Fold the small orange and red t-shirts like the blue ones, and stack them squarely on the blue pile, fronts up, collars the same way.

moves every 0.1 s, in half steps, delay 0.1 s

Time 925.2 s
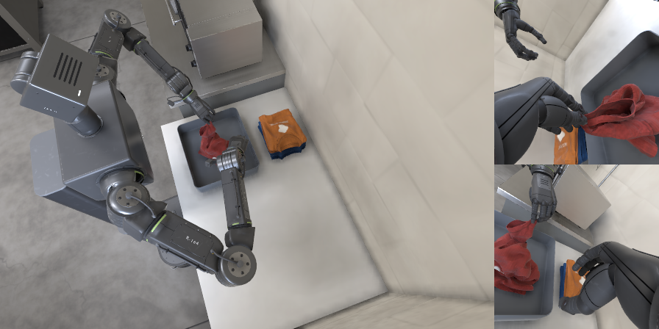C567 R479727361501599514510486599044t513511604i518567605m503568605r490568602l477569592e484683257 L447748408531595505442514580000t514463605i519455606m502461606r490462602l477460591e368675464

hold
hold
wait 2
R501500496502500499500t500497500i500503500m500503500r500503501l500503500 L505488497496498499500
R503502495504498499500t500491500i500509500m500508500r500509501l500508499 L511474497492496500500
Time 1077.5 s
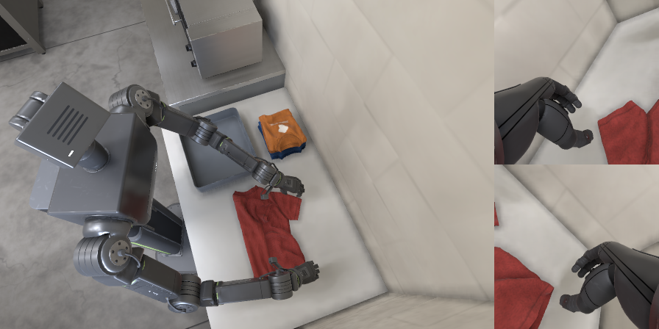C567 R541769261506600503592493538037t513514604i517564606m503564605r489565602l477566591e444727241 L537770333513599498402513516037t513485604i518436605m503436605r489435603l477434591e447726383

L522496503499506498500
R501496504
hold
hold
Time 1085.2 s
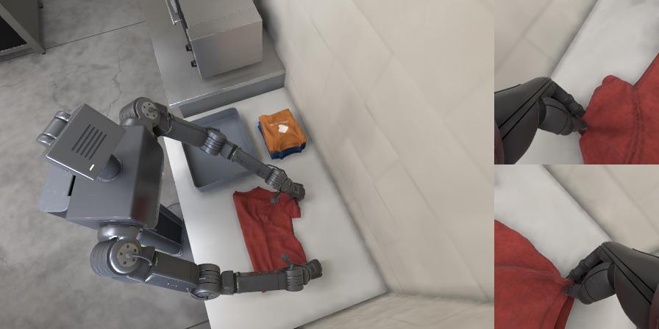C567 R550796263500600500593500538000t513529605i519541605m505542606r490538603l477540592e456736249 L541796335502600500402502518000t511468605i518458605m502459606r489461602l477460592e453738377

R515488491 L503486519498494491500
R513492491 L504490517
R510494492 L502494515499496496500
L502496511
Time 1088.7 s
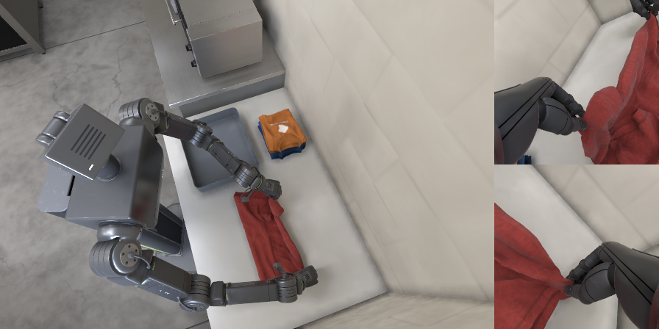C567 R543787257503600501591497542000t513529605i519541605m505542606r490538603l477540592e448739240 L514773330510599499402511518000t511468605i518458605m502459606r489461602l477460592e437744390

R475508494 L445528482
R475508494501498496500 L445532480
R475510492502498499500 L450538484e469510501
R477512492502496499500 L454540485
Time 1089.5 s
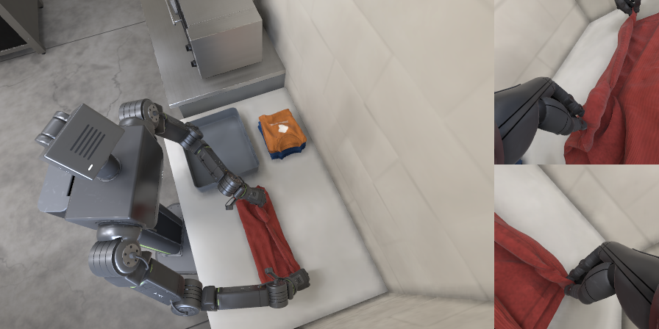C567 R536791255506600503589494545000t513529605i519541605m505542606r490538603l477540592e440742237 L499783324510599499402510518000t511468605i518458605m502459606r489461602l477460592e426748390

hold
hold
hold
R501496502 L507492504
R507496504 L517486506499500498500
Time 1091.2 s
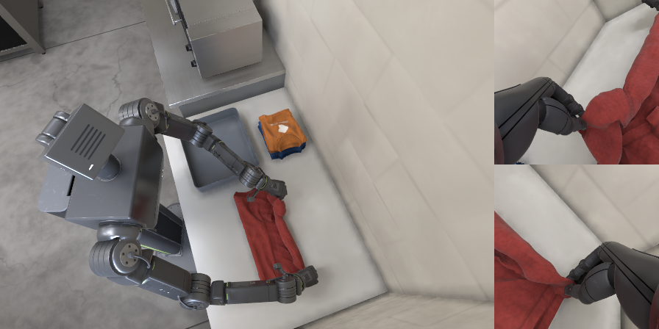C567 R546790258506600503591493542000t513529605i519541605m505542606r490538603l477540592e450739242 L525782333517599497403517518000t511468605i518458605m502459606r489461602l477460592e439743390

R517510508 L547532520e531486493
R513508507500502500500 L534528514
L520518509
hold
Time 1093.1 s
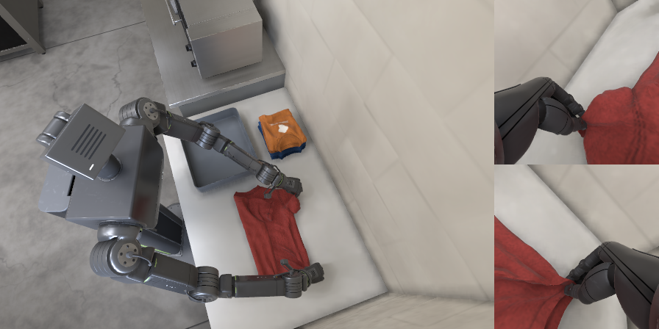C567 R552794261509600503592490539000t513529605i519541605m505542606r490538603l477540592e455736247 L541792339523597496404523518000t511468605i518458605m502459606r489461602l477460592e447740386

L502500500500500498500
L500498500
hold
L498498501
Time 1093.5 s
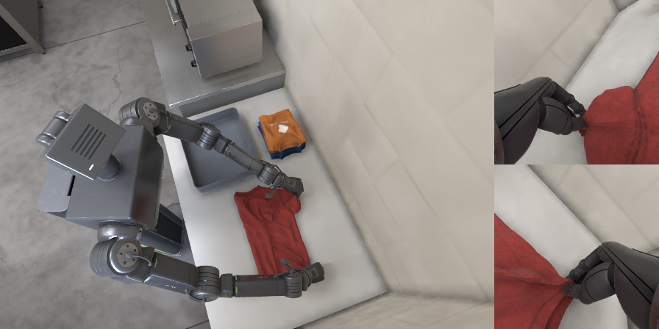C567 R552795261510599503591490539000t513529605i519541605m505542606r490538603l477540592e455736247 L542792340524597496405524518000t512468605i520458605m502459606r489461602l477460592e447740385

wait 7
R496494499500500498500 L494490499499500496500
R494490499503500495500 L488478497498500489500
R492486498504500491500 L477464494497500481500
R488484497505500487500 L467454492494500474500
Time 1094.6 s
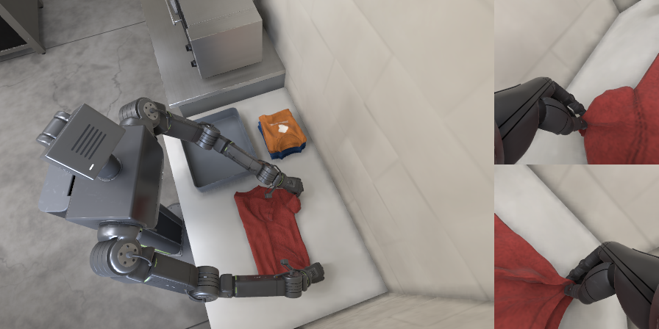C567 R552794261511599504591488539000t513529605i519541605m505542606r490538603l477540592e454737246 L541790339527596496405527518000t512468605i520458605m502459606r489461602l477460592e444742386

R487484495506500485500 L458450488495500472500
R483486494506498485500 L452452486495500472500
R482488491508498483500 L446456485494500474500
R480488491508496483500 L444462484496500476500
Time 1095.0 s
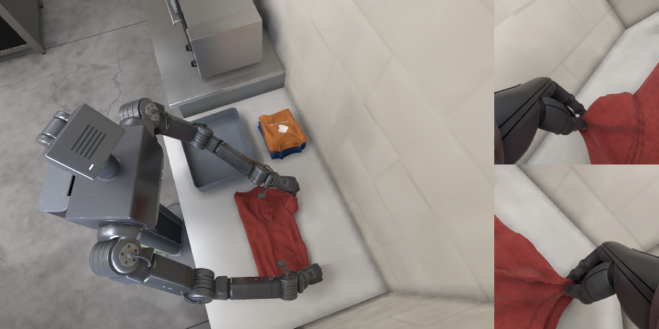C567 R551792260518598507590480539000t513529605i519541605m505542606r490538603l477540592e449740244 L536783337540591493410541517000t511468605i520458605m502459606r489461602l477460592e434746388

R478490490508496483500 L441468481495500478500
R475490492506496485500 L437476480496500483500
R475494492505496487500 L433484479498500485500e436518493
R473496491505496489500 L433490479499500487500
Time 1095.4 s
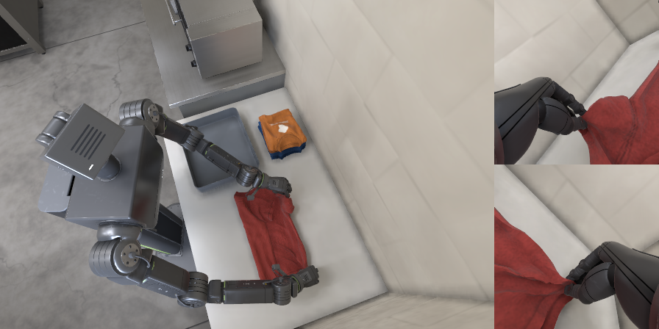C567 R548790259526596511588472540000t513529605i519541605m505542606r490538603l477540592e445742242 L528778335549587491415550516000t511468605i520458605m502459606r489461602l477460592e426749387

R475498492504496491500 L433500478
R475500492504496493500 L435508478499500496500
R477502492504498493500 L437516478
R475504492503498495500 L437522478
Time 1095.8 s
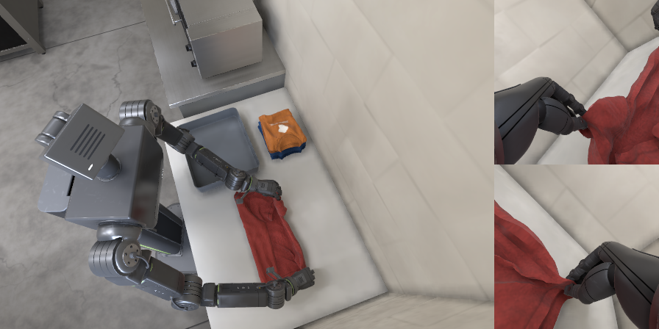C567 R545790258531594514585467541000t513529605i519541605m505542606r490538603l477540592e440744240 L518778331553584491417554516000t511468605i520458605m502459606r489461602l477460592e416751386

R475506494503496495500 L441530479500500502500
R477506494 L445534482
R479508495 L456534485
R484506496500498498500 L467530490500500502500
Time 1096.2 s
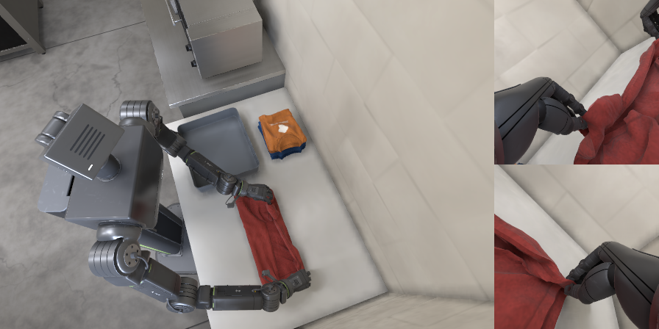C567 R541791256533593516583463541000t513529605i519541605m505542606r490538603l477540592e436745238 L509782328553584491417554516000t511468605i520458605m502459606r489461602l477460592e408752383

L481520495
R494502499
hold
hold
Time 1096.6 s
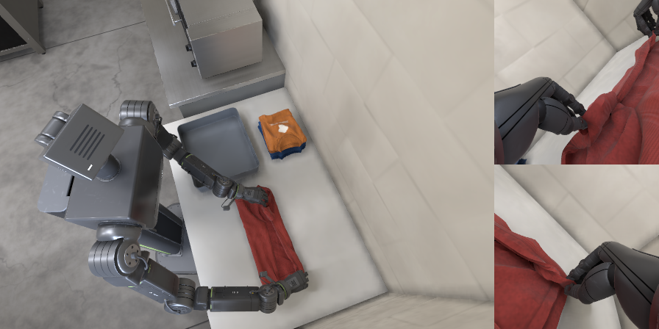C567 R540792256533593517583463542000t513529605i519541605m505542606r490538603l477540592e435745238 L505786327552585491417553516000t511468605i520458605m502459606r489461602l477460592e404753381

hold
R496498501 L494502501
R494500501 L488506497500500502500
R490502498 L481512495501500502500
R488504497 L475516494501500504500
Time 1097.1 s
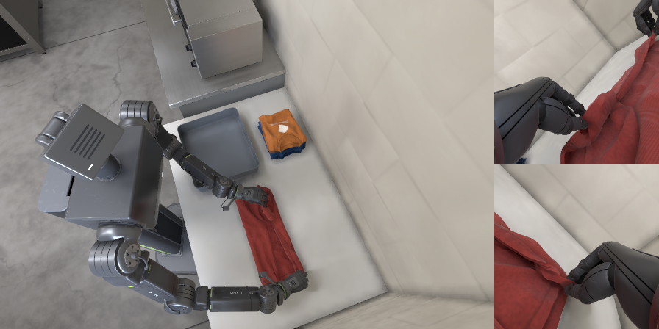C567 R539792256533593517583463542000t513529605i519541605m505542606r490538603l477540592e434745238 L505786327552585490417553516000t511468605i520458605m502459606r489461602l477460592e403753381

R486506497 L471518493
R484506496 L469518492501500504500e484500500
R486506497 L472516495
R488504497 L476514496
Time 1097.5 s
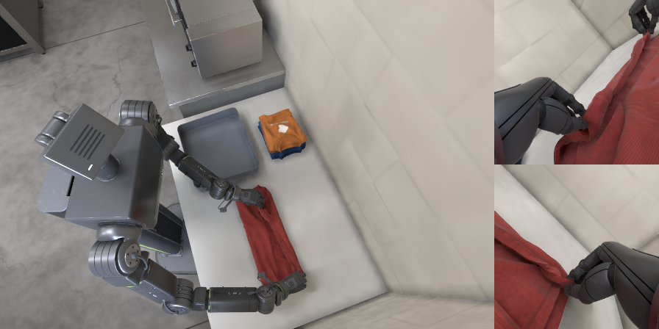C567 R538793255534593517583463542000t513529605i519541605m505542606r490538603l477540592e433745237 L501789325550586491416551516000t511468605i520458605m502459606r489461602l477460592e400753380

R492502498
hold
hold
hold
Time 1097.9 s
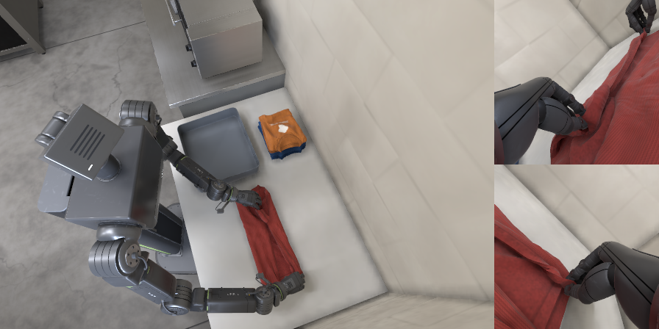C567 R536794254533593517583463542000t513529605i519541605m505542606r490538603l477540592e432746237 L498791325550586491415550516000t511468605i520458605m502459606r489461602l477460592e399753380

hold
hold
hold
R498498501
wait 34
Rt502521492i497490495m499495497r499503500l499503501 Lt503478490i497509496m502506496r500498500l500498501
Rt501508497i499502500m499505499r500507500l498511501 Lt502493496i497498499m501495498r499489501l498490501
Rt500494500i500517502m499515500r499516500l499521501 Lt501509499i499486500m501486500r500483501l499481501
Rt501489500i502519501m500514500r500516500l501518499 Lt501515500i500482500m501486499r500484500l500484500
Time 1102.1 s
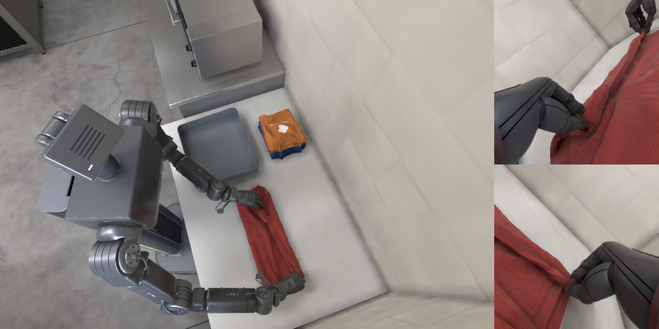C567 R536794254533593517583463542001t512531604i516544605m503545605r489543602l475546593e431746237 L498791325550586491415550516000t512466604i519454606m503455606r489455603l475454593e399753380

Rt500486501i501516499m500514500r501511500l502511499 Lt501517500i499484499m501485499r501491499l501490499
Rt500492501i500506499m500507500r501509500l502505499 Lt500509500i499493499m500492499r501493499l501494499
Rt500497500 Lt500503500i499499500m500497500l501496499
Lr500497500
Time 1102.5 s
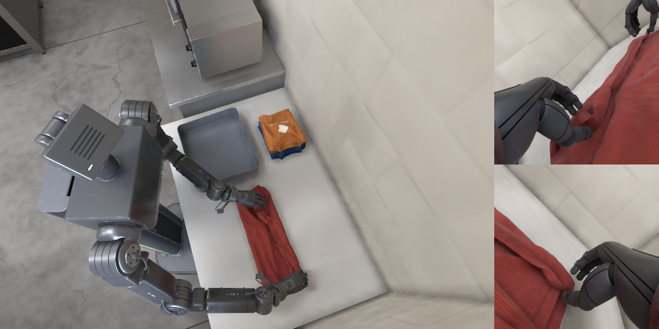C567 R536794254533593517583463542029t513519605i518560605m503560605r490557602l477561592e431746237 L498791325550586491415550516030t513482604i518438605m504440605r489442602l476440592e399753380

Lt500499500
Li500501500
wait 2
R498498501500500502500 L498498501501500502500
R496496501497500505500 L496498501501500506500
L496496501500500508500
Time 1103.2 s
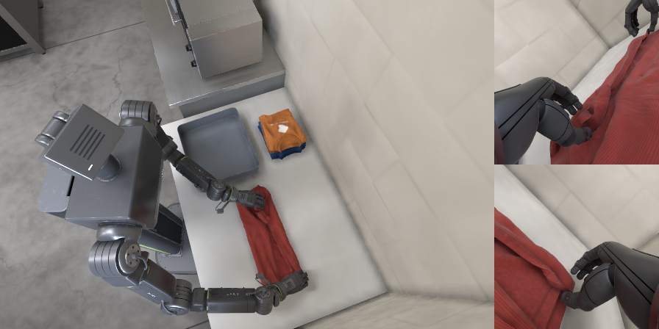C567 R536794254533593516583464542030t513518605i517560606m503560605r490561602l477562592e432746237 L498791325549587492415549516029t513481604i518440605m504440605r490440602l477438592e399753380

L496498501501500506500
R494498501497500505500 L493498502502500509500
R488498497496500509500 L487498503503500513500
R483500494493500513500 L479496503504500517500
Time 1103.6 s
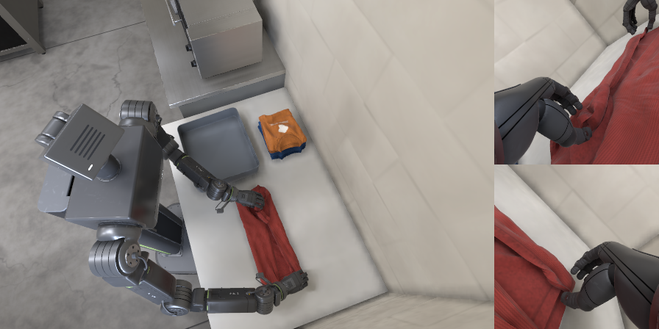C567 R535794254530594515584467543030t513518605i517560606m503560605r490561602l477562592e432746236 L497791325544589492412545516029t513481604i518440605m504440605r490440602l477438592e400753381

R478500490493500513500 L470498503503500521500
R472498489493500513500 L464498504505500522500
R468496488493500513500e482496479 L460496503503500521500
R466492488495500511500 L458492502503502519500
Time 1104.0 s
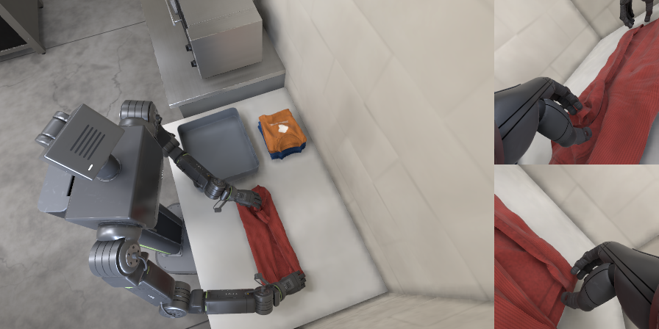C567 R532794253524596511586474544030t513518605i517560606m503560605r490561602l477562592e430745235 L493790325536593494408536517029t513481604i518440605m504440605r490440602l477438592e401752383

R467488490495500511500 L458488502503502519500
R471480493496500509500 L464480504504500517500
R476470496496500507500 L472470504503500513500
R482462498 L481462503502500511500
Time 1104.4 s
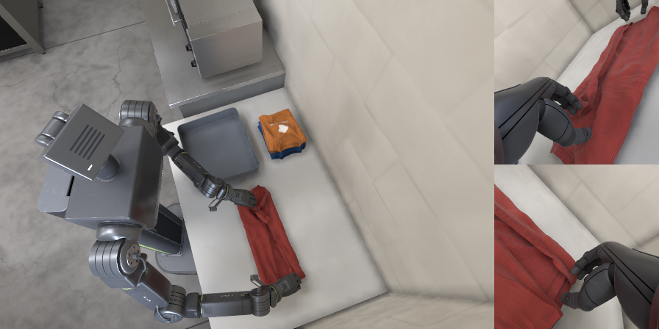C567 R527792251518598509587480544030t513518605i517560606m503560605r490561602l477562592e427745232 L487789326526596496405526518029t513481604i518440605m504440605r490440602l477438592e400752385

R488458499499500504500 L487458503500500508500
R490460500 L491460502501500506500
R493466502 L494468501501500504500
R495476503498500501500 L496476501
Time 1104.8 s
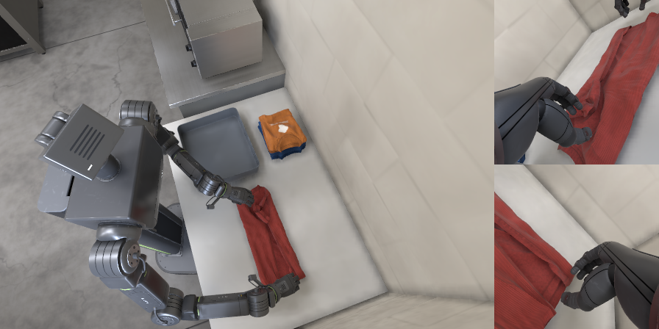C567 R525786251516598508588482544030t513518605i517560606m503560605r490561602l477562592e425744230 L485782326521598496404522518029t513481604i518440605m504440605r490440602l477438592e400752386

L498486501
hold
hold
hold
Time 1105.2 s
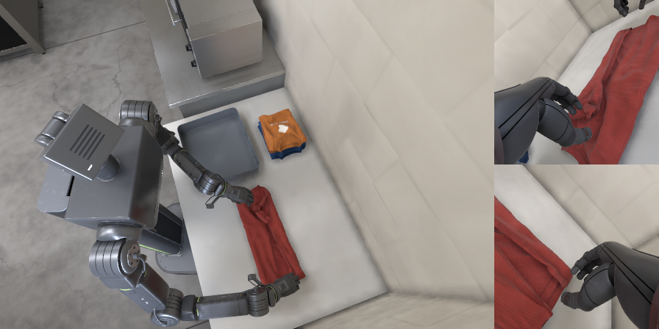C567 R525784251516598507588483545030t513518605i517560606m503560605r490561602l477562592e425744230 L484780326521598496404521518029t513481604i518440605m504440605r490440602l477438592e400752386

R496496517500496502500t500504500i500495500m500496500r500496500l500497500 L500492508500504502500t500504500i500496500m500496500r500496500l500496500
R491494535500490502500t500506500i500494500m500495500r500494500l500492500 L502486519501510504500t500505500i500495500m500495500r500495500l500495500e522492534
R485490562497484503500i500494500m500495500r500494500l500490500 L505476532501520506500m500495500
R481488584497478505500t500505500i500494500m500494500r500494500l500495500 L508470543502526507500l500498500
R480488598496476507500t500504500m500495500r500495500l500497500 L511466548502530507500r500499500
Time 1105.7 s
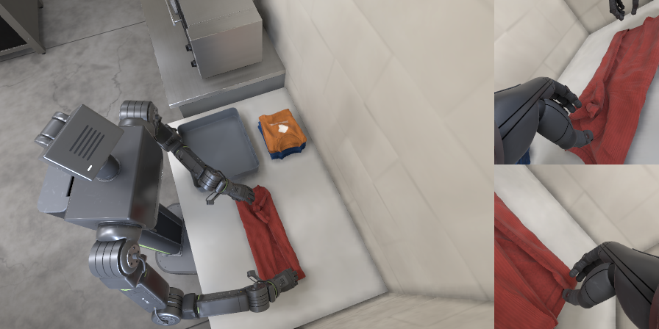C567 R524783256514599507586484549019t513523605i517554606m503555605r490555603l477554592e426745230 L485778329519598496405519524038t513486604i518435605m504435605r490435602l477433592e403751390

R479490604496474509500t500504500m500496500 L512468550502532507500
R478492606494476507500t500503499i500497499m500499499 L515470549502532509500
R479494604494478507500t501510497i500494498m500497499e523506532 L517476547504532509500
R478496606495480505500t500501500i500500499m500499500 L521478548504530507500
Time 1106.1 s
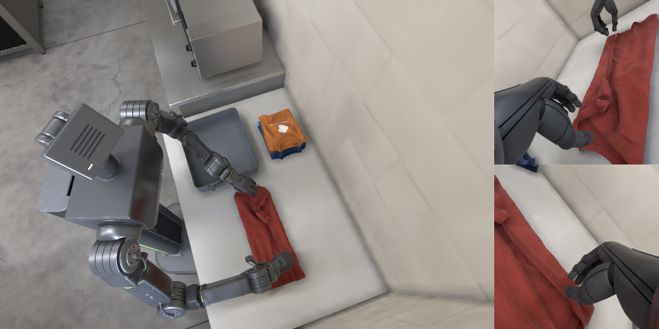C567 R521782272509599506579489560009t513528604i517549605m503551605r490551602l477552592e428746235 L487774336514599494410515540039t513486604i518435605m504434605r489434602l477433592e410746402

R481498604495480505500i500502501 L521482548504528507500
R480500606497482505500i500503501 L523484549504526507500
R482502607496482507500 L525486549504526507500
R482502607494484507500 L525488547504526507500
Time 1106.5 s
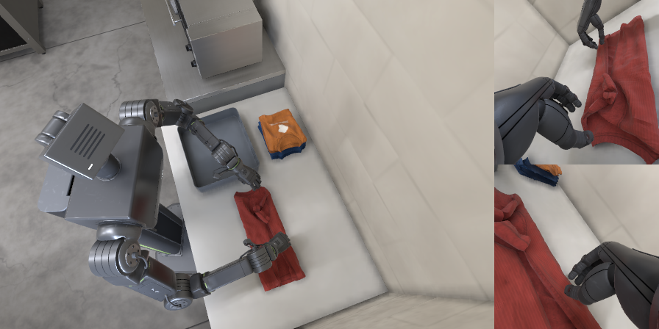C567 R518782288506600504572493569008t513529604i518550605m503550605r490551602l477552592e431747241 L490771343509600495416510554039t513486604i518435605m504434605r489434602l477433592e417739413

R482504607494482507500 L526490545504526507500
R480504606495482505500e531498549 L527490542505526505500
R478506606495482505500e538492536 L527492540505526505500
R475510603495486505500e534492537 L531492534505524505500
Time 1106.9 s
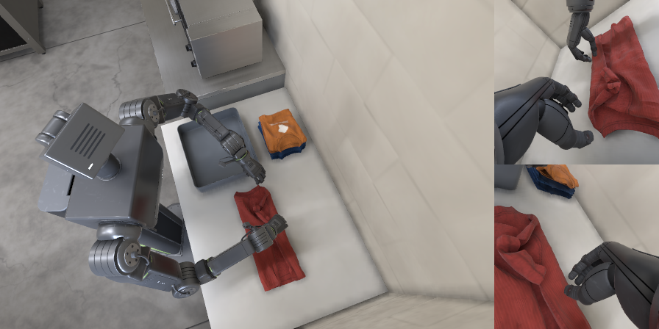C567 R515783307502600501565499576009t513529604i518550605m503550605r490551602l477552592e437748251 L495770351504600497426505567039t513486604i518435605m504434605r489434602l477433592e424730421

R474516599495488505500e528496546 L530496530505524505500
R475534586495492505500e516500553 L527496523505522505500
R478548573 L520498517505520505500
R484556548497498503500 L514498510
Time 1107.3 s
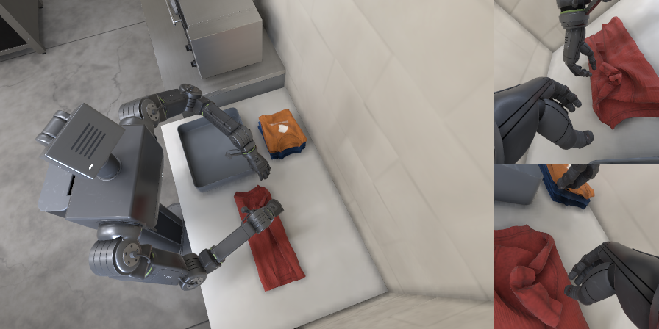C567 R512787320499600498561503579009t513529604i518550605m503550605r490551602l477552592e440747256 L499769355502600499433502575039t513486604i518435605m504434605r489434602l477433592e428727423

R490554524
R496538507
L499498498
hold
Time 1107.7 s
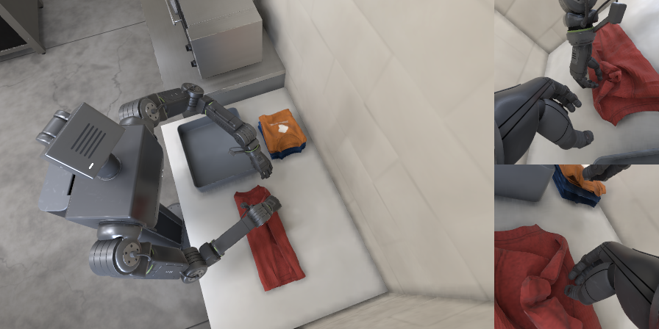C567 R510794325498600497561504579009t513529604i517550605m503550605r490551602l477552592e440747262 L501769356500600500436500577039t513486604i518435605m504434605r489434602l477433592e430726423

hold
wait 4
R499498496 L497498495
hold
hold
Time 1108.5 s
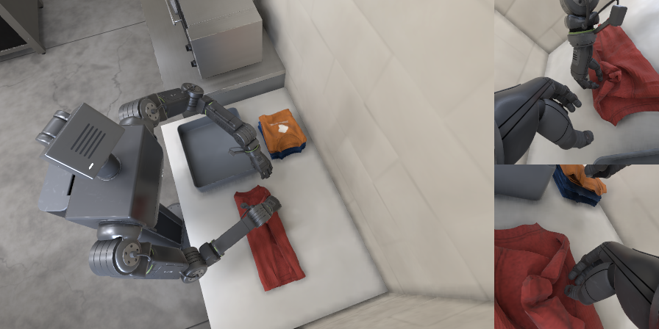C567 R510795325498600497561504579008t513529604i517550605m503550605r490551602l477552592e440748262 L501769356500600500436500577039t513486604i518435605m504434605r489434602l477433592e430726423

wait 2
R499502498t500494500i500506500m500506500r500506500l500505500
R497504497t500489500i500511500m500512500r500510500l500509500
R497506497t500484500i500516500m500516500r500514500l500512500
R495502497t500482500i500518500m500518500r500516500l499518500
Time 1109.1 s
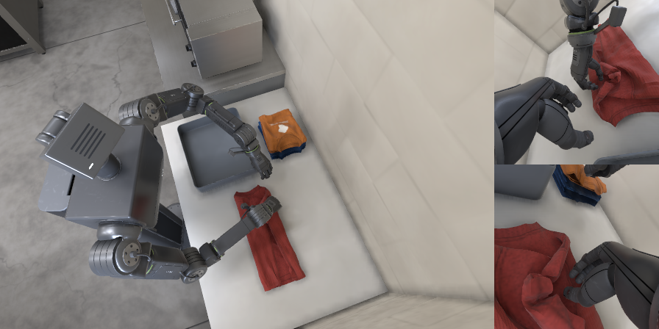C567 R510795324498600497561504579023t513521604i517557605m503558605r490558603l477559592e440748262 L501769356500600500436500577039t513486604i518435605m504434605r489434602l477433592e430726423

R493500494t500482500i500522500m500521500r500515500l500518498
R493500494t500482500i500525498m500524499r500518500l500516496
R493500494t500482499i500523496m500527497r500519499l501510496
R493500494i500520493m500522496
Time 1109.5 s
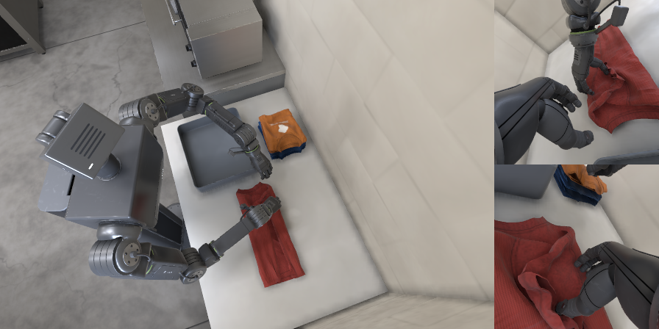C567 R510796324498600497561504579066t513502605i517581605m503580605r490576603l477578591e439748261 L501769356500600500436500577039t513486604i518435605m504434605r489434602l477433592e430726423

R493500494m500514496l500507496
R491498494i500498501m500498501
R491498494i500493503m500490503r500501500
R491498494498500500500i500492503m500489503l499502499
